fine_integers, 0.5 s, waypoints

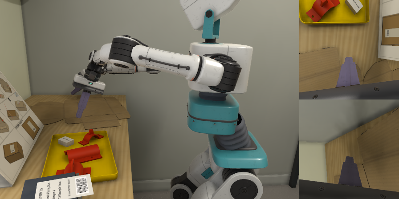R 832 -346 842, 77 -11 -63, -63 8 -77, 0. L 607 70 857, 30 16 -94, 83 44 34, 0. Base. Camera 181 967 1201, 12 -96 -27, -99 -14 3
83185,-34611,84202,-15962,18224,-8669,0,60664,7023,85665,15055,25163,4466,0,0,0,0

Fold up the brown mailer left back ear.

83075,-34591,82181,-15925,18192,-8727,117,60531,7005,82582,15059,25152,4457,2,17,-2,2
